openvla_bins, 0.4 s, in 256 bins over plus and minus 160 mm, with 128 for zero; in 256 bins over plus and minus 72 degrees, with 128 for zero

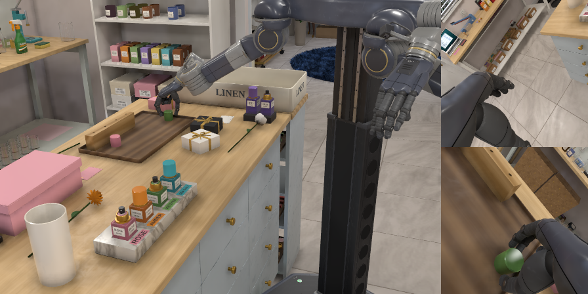R -218 -145 2076, 1 91 40, -100 0 3, 45, tips 15 17 124, 24 77 126, 6 76 126, -10 40 66, -21 39 59. L 362 -51 1041, 3 91 41, 75 -29 59, 96, tips 15 12 123, 21 -106 124, 4 -106 125, -13 -107 122, -28 -104 102. Base. Camera 737, -3 -91 -40

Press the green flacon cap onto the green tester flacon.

128 128 128 128 128 128 78 128 131 128 128 123 128 128 123 128 128 128 128 128 128 128 128 128 128 128 128 128 255 128 128 128 128 128 128 128 128 128 128 128 128 128 128 128 128 128 128
